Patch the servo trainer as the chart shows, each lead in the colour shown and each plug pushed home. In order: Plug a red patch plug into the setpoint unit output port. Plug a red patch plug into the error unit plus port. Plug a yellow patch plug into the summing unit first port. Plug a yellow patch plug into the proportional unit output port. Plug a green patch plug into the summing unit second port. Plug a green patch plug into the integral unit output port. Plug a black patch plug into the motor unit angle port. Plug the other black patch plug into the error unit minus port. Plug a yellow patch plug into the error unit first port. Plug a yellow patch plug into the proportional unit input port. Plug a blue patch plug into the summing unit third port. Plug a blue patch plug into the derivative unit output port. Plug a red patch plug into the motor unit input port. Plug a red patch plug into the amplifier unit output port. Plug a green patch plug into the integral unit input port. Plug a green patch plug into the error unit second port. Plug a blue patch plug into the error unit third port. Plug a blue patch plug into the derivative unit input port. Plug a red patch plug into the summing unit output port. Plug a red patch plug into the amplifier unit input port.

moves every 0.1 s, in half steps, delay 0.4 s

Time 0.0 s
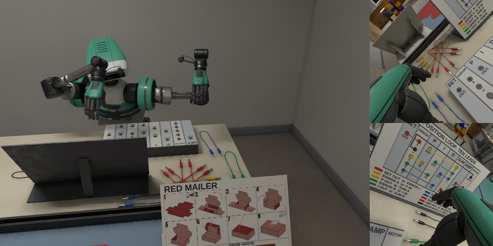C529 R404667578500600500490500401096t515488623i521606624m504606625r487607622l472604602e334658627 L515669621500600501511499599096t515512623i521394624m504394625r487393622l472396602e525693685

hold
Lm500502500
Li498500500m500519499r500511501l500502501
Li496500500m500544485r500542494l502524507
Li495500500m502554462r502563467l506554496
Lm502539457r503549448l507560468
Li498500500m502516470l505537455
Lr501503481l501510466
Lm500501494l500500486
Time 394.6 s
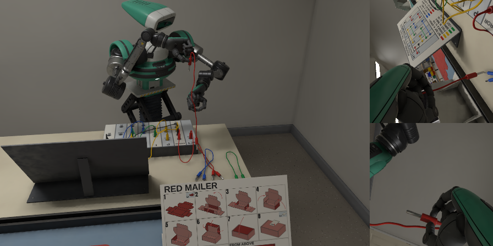C529 R508610584557544431577500564002t517533607i518557608m507545562r490543556l478542551e415652612 L518670585533544416594494533000t517460606i519448607m507456568r490458560l478460555e553663709

hold
Lt501498499
hold
hold
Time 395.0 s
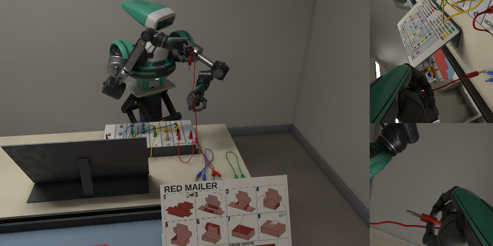C529 R508610584557544431577500564002t517533607i518557608m507545562r490543556l478542551e415652612 L518670585533544416594494533000t517460606i520448607m507456568r490458560l478460555e553663709

hold
Rt500506497
Rt501508496i502492496 Lt500503501i499497501m500500502r500501502l500501501
Lt500510501i498488501m500500504r500502503l501501503
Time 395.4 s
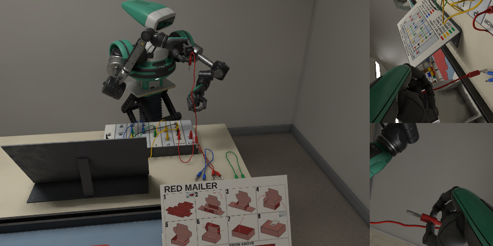C529 R508610584557544431577500564002t517533607i518557608m507545562r490543556l478542551e415652612 L518670585533544416594494533000t517460606i520449607m507456568r490458560l478460555e553663709

Lt500515502i498483501m499500505r500501505l501501503
Ri501492495 Lt500512500i498485500m499500504r500500504l501501503
Lt499508501r500500502l500500502
Lt500503499m500500501r500500501
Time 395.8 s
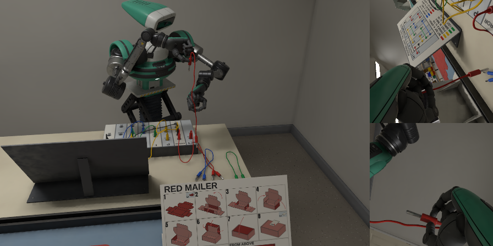C529 R508610584557544431577500564002t517534606i519557608m507545562r490543556l478542551e415652612 L518670585533544416594494533000t517461606i520448607m507456569r490459561l478460555e553663709

Li499500500
hold
hold
hold
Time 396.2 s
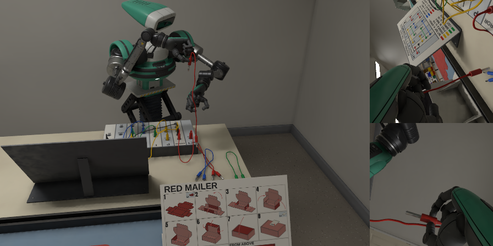C529 R508610584557544431577500564002t517534606i520557608m507545562r490543556l478542551e415652612 L518670585533544416594494533017t517475607i518430608m506456574r490460565l479461559e553663709

hold
L500500503
L497496509506500503500
L495494517513500507500
